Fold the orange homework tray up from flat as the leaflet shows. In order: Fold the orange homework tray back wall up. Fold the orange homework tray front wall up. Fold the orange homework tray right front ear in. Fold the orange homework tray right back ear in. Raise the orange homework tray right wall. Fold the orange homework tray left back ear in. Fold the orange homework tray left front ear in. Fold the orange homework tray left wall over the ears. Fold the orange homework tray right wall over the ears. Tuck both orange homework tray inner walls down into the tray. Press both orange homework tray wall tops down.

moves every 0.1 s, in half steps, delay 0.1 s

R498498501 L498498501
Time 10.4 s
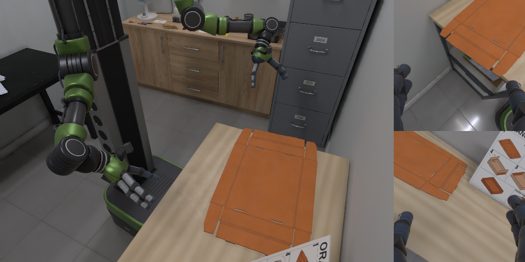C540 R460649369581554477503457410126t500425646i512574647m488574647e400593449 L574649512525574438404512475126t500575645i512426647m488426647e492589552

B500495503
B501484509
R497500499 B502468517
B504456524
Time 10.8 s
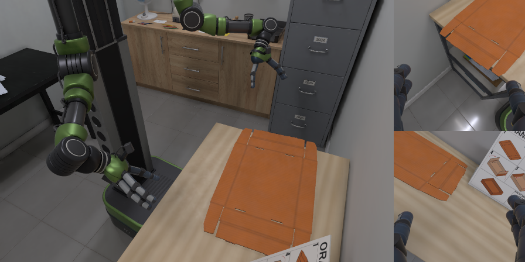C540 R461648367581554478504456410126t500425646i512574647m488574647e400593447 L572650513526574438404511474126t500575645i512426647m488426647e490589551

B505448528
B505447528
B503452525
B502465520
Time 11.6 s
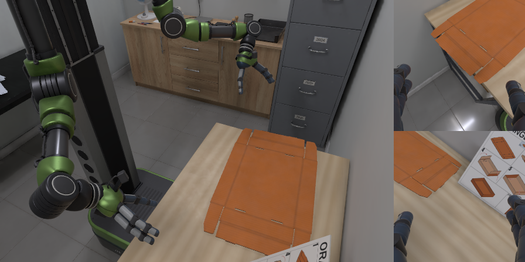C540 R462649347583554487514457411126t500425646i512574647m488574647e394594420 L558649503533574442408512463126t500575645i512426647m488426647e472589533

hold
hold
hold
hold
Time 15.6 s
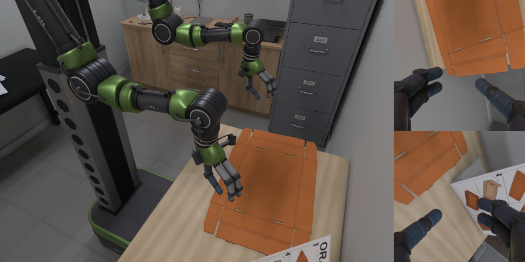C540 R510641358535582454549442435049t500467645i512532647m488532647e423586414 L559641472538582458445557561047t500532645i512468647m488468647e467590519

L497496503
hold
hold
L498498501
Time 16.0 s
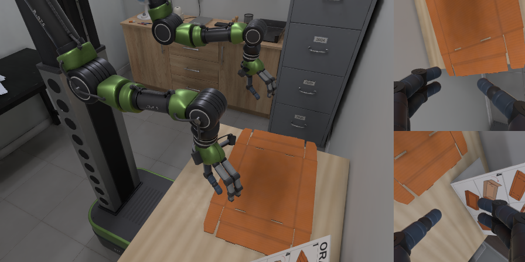C540 R510641359535582454549442435049t500466646i512533647m488533647e423587414 L558641472538582458445557561049t500534646i512467647m488467647e467590519

hold
R498502501 L498502501
R498510501e506510498 L498510501e502512499
R498524501e504524499 L498524501e502526499
R498540501e504540499 L498540501e502542499
R498554501e504550499 L498554501e502550499
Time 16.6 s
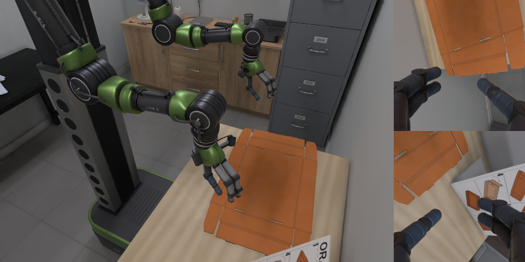C540 R510643359535582454549442435049t500466646i512533647m488533647e423588414 L558643472538582458445557561049t500534646i512467647m488467647e467592519

R498566501e504554499 L498568501e502554499
R498566501e504554499 L498566501e502556499
R496560501e504554499 L498562501e502556499
R496556501e504554499 L498556501e502556499
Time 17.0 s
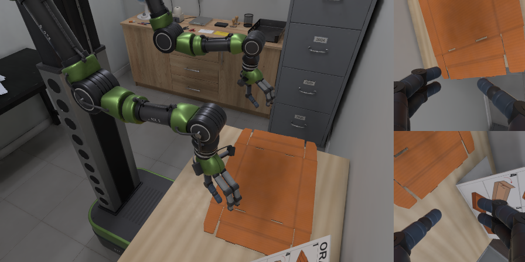C540 R510653358535582454549442435049t500466646i512533647m488533647e423596414 L559653472538582458445557561049t500534646i512467647m488467647e467600519

R496554501e504554499 L498554501e502556499
R498552501e506554498 L498552501e502556499
R498552501e506554498 L498552501e502556499
R498552501e506554498 L498552501e502556499
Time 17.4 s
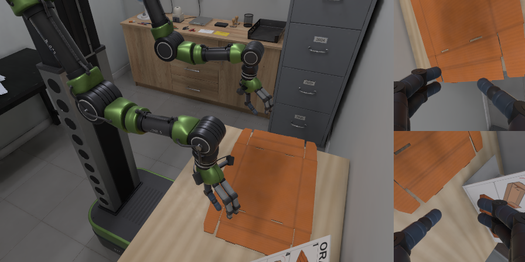C540 R510662359535582454549442435049t500466646i512533647m488533647e423605414 L558662472538582458445557561049t500534646i512467647m488467647e467609519

R498556501e504554499 L498554501e502556499
R498556501e504554499 L498556501e502556499
R499556503e504554499 L498554501e502556499
R499554503e504554499 L498554501e502556499
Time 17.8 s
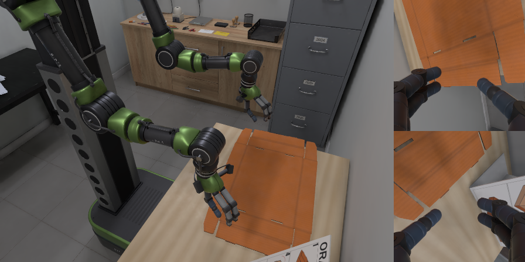C540 R510671358535582454549442435049t500466646i512533647m488533647e423614414 L559671472538582458445557561049t500534646i512467647m488467647e467618519

R498552501e504554499 L498552501e502556499
R498546501e503554497 L498546501e502556499
R498532501e503546497 L498534501e502548499
R498518501
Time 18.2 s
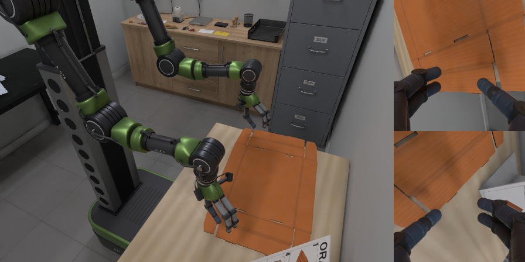C540 R510679359535582454549442435049t500466646i512533647m488533647e423623414 L558679472538582458445557561049t500534646i512467647m488467647e467627519

hold
hold
hold
R501522504501498502500 L501524502499500498500
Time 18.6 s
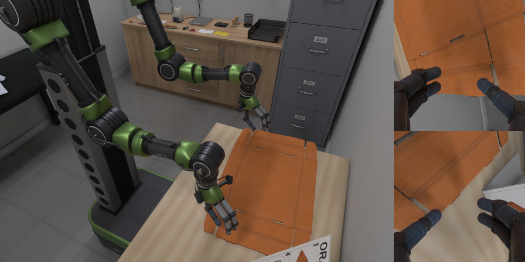C540 R510682359535582454549442435049t500466646i512533647m488533647e423627414 L558681472538582458445557561049t500534646i512467647m488467647e467631519

R506542504 L506544504
R506550504 L504552505
R503542503 L503544503
R497524503 L498526501
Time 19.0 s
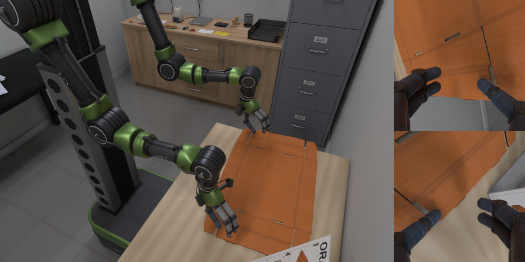C540 R511687359534582455550443435049t500466646i512533647m488533647e424627414 L559687472539582458445557561049t500534646i512467647m488467647e467631519

R493514503 L493514503
R490510502t500495501 L490510502t500506501
R479508506t500492501 L481508506t500508502
R447508519t500490502 L455508516t500510502
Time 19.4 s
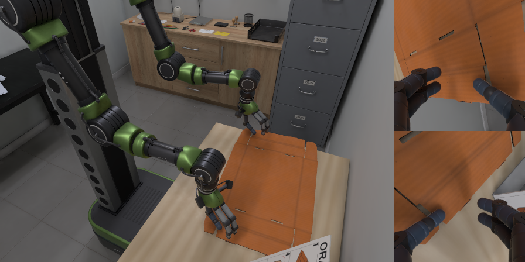C540 R511689360535582455550443435043t500472644i512533647m488533647e424627414 L559689473539582458445558561043t500527644i512467647m488467647e467631519

R413506535t500489502 L427508529t500512502
R389506546t500487502 L409506536t500515502
R384506550t500485502 L406506539t500517502
R388506549t500484502 L410506540t500518502
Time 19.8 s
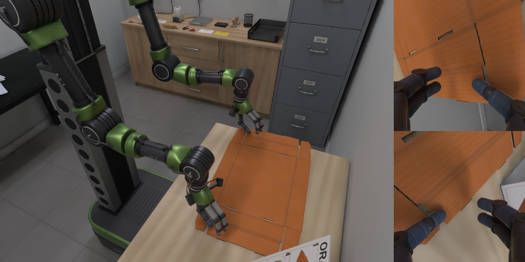C540 R501689363535582455550443435043t500473644i512533647m488533647e414631419 L551689476539582458445558561042t500526644i512467647m488467647e459633522

R392508547t500483502 L414508538t500518502
R394508548t500483502 L416510538t500518502
R393508549t500482502 L415510540t500519502
R388508553t500481502 L409510542t500520502
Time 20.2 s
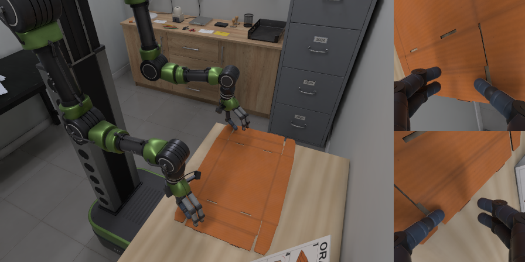C540 R485688371535582455550442435045t500471644i512533647m488533647e399634427 L538688482540581457446558560044t500529644i512467647m488467647e446635528

R388510553t500481502 L408512545t500521502
R403514547t500480502 L419516539t500522502
R426514536501500502500t500480502 L439514531t500523502
R469480514t500479501 L477482511t500524502
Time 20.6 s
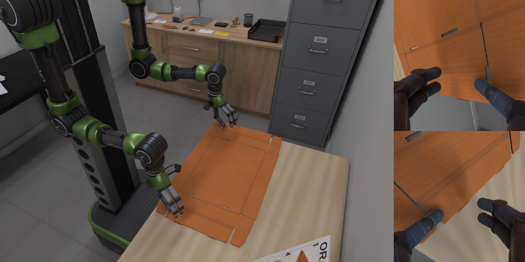C540 R469688379536582455550442435046t500470645i512533647m488533647e383634436 L525688488540581457446558560045t500529645i512467647m488467647e433634533

R510446492t500478501 L514448492t500526502
R560446468498500501500t500479501 L561448469500500500500t500524501
R599464450t500495500 L599466452497500499500
R616488441497500499500t500511500 L618488445497500497500t500489499
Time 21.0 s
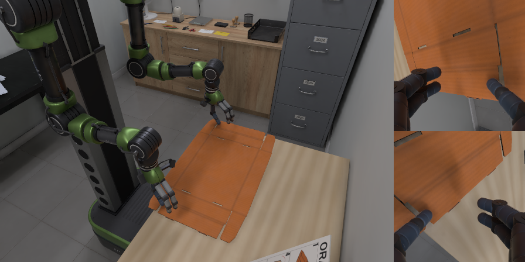C540 R467683379535582455550443435065t500451646i512533647m488533647e383635436 L525683489539582458445558560067t500551647i512467647m488467647e433635533

R620498439497500497500t500516499 L621496441t500482499
R618498440t500513499 L619496442497500497500t500482499
R616498441497500497500t500507499 L617496443497500497500
R616498441497500497500 L617496443
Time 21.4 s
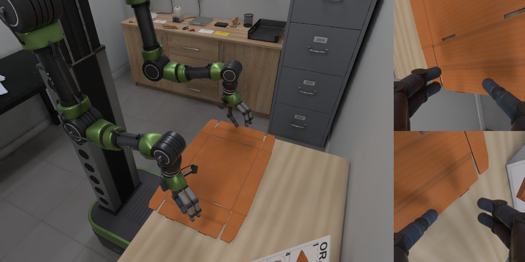C540 R487682369536581453550441436053t500463646i512533647m488533647e400634426 L544682479540581456446559560054t500538646i512467647m488467647e452634525

R616498441 L618496445497500497500
R616498441497500497500t500501500 L620496444
R612496445 L612496447497500497500
R579496460 L581496461
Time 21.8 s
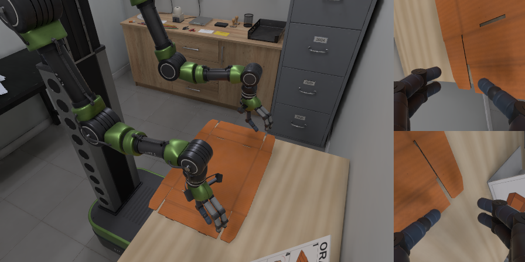C540 R506682359536580452549440437050t500465645i512533647m488533647e418629417 L564682470541579455446561559050t500535645i512467647m488467647e470630518

R543496479
hold
hold
hold
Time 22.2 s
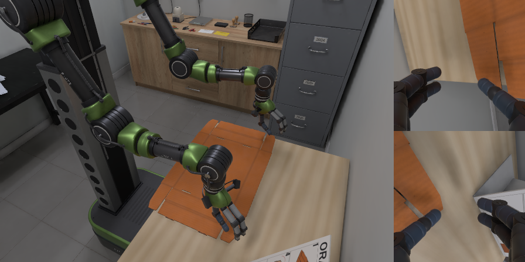C540 R516682354537580452549439437050t500466645i512533647m488533647e428625412 L574682465541579454447562558050t500534645i512467647m488467647e480625514

hold
R490522508 L490522506
R482542516 L480540510
R481550516 L480550510
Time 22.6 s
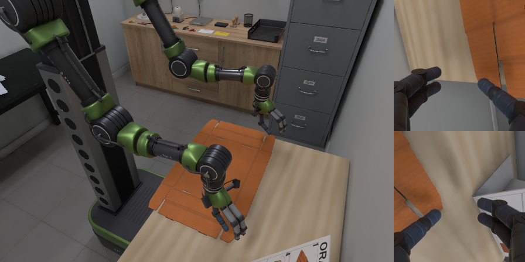C540 R516682354537579452548439437050t500466645i512533647m488533647e428625412 L574682465542579454447562558050t500534645i512467647m488467647e480625514

R488540509 L487542505
R493524505 L494524502
R494514502 L494514502
R491510504t500495501 L491510504t500505501
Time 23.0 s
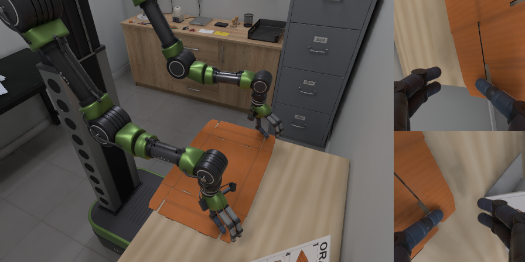C540 R514688356537579452548439437046t500470645i512533647m488533647e426626413 L572688466542578454447562558045t500530644i512467647m488467647e478626514

R481508507500500500500t500493501 L481508507t500507502
R453508523t500491502 L453506523t500509502
R424506537t500489502 L424506537t500511502
R421504540t500488502 L421504540t500514502
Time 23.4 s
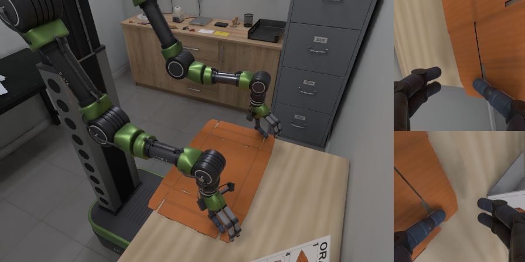C540 R512689357537579452548439437043t500473644i512533647m488533647e423627414 L570689467542578454447562558042t500526644i512467647m488467647e476627515

R437504531t500486502 L437504531t500515502
Rt500485502 Lt500516502
R483508507t500485502 Lt500516502
R493510503t500485502 Lt500516502
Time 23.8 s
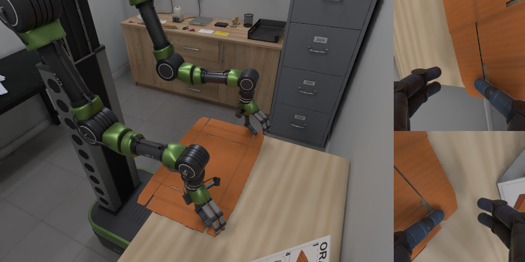C540 R502688362538579451548438437046t500470645i512533647m488533647e414631419 L560688472542578454448562558045t500529645i512467647m488467647e466631520

Rt500484502 Lt500517502
L494510502t500518502
Rt500483502 Lt500519502
R496500500t500482501 L498500501t500519501
R497480497501498502500 L504484500500498500500t500520501
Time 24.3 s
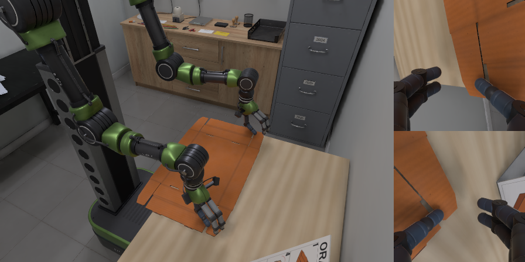C540 R502688362538579451548438437046t500470645i512533647m488533647e413631419 L560688472542578454447562558046t500530645i512467647m488467647e465631520

R503472503501506502500t500481501i500501500m500501500 L482474498502502499500t500520501
R512478515500522500500 L437472497503514501500
R518486525502538499500t500491500 L391476496503526501500t500510500
R521488532502546499500t500502500i500501500m500501500 L365476495503532501500t500501500
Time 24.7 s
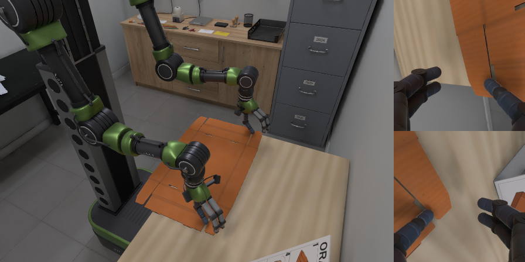C540 R502685363535580451546439435063t500453646i512533647m488533647e414631419 L557685472541579454448562559062t500546646i512467647m488467647e463632520

R520488533504550499500t500506499i500495499m500495499 L359476496503534501500t500489500
R521490532504550499500t500522497i500485497m500485497 L360478493503534501500t500486499
R523492530504550499500t500525495i500483496m500483496 L362484494503534501500t500488499
R524492529502550499500t500502500i500507501m500507501 L362488494503534501500t500493499
